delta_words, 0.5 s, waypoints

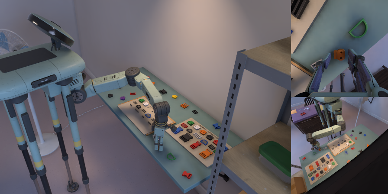R 84 1010 1043, 0 100 0, -25 0 -97, 50. Base. Camera 1042, 0 55 83, 100 0 0

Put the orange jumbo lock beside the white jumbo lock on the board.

R down 9 tipaway 0 close 40 B500500500
